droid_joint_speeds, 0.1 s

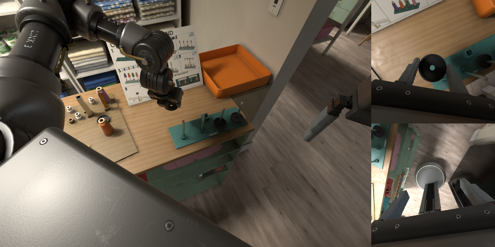R joints 132 24 -91 130 -75 39 -160, 362 -136 1269, 0 0 -100, 0 -100 0, 110. L joints 100 44 -116 127 -73 -29 3, 494 316 1016, 40 10 -91, 22 -97 -1, 56. Torso joints 839. Base. Head 29 54. Camera 114 37 1525, 51 29 -81, 49 -87 0

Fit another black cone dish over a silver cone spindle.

[0.00, -0.01, 0.00, 0.00, 0.00, 0.00, 0.01, 0.00, 0.39, -0.98, -0.43, -0.23, 0.08, 0.40, 1.41, 0.58, 0.001, 0.000, 0.000, 0.00, 0.00, 0.00]
